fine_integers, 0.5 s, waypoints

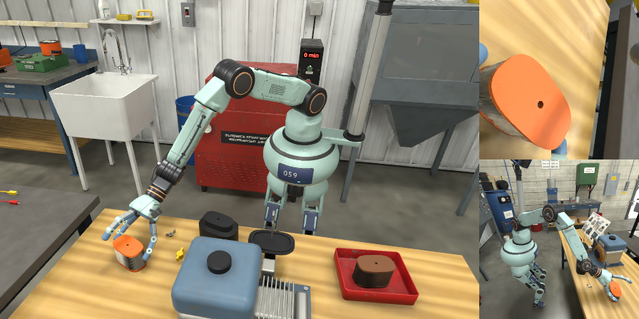R 640 -413 88, 81 -23 -54, 2 -91 42, 133, tips 0 -75 147, 64 37 147, -65 38 147. Base. Camera 1132 89 740, -82 -26 -51, -30 95 1
64048,-41274,8804,24550,2974,12348,13341,0,-7484,14671,6423,3711,14673,-6496,3769,14692,0,0,0

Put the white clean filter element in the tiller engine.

64035,-41285,8818,24548,2971,12346,10465,0,-6114,14687,4608,2634,14676,-5834,3401,14696,6,-3,0
